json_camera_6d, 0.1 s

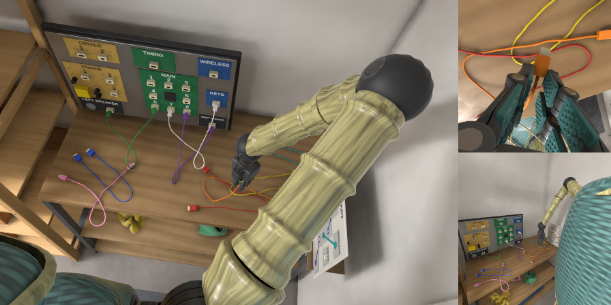R 46 103 1193, -7 51 86, 69 64 -33, 15. Camera 1954, 8 -52 -85
{"arm": {"position": [0.046, 0.103, 1.193], "rotation": [0.718, -0.571, 0.398, 0.693, 0.640, -0.332], "gripper": 0.015}}

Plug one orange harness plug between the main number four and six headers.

{"arm": {"position": [0.037, 0.092, 1.186], "rotation": [0.661, -0.617, 0.426, 0.746, 0.598, -0.292], "gripper": 0.000}}
